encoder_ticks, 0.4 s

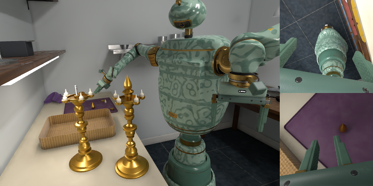R joints 71 111 -96 122 44 -62 -65, 317 -633 175, 42 -56 -71, -80 -60 -1, 29. L joints 25 124 -21 144 134 -78 94, 256 365 284, -1 -1 -100, 57 -82 0, 110. Torso joints 356. Base. Camera 741 592 523, -53 -80 -28, -83 56 -3
2852,3309,958,3438,2552,1340,1305,29,2332,3459,1810,3686,3571,1164,3118,110,356,0,0,2048

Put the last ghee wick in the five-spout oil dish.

2850,3320,868,3298,2509,1421,1372,29,2332,3460,1811,3686,3571,1164,3118,110,356,0,0,2048
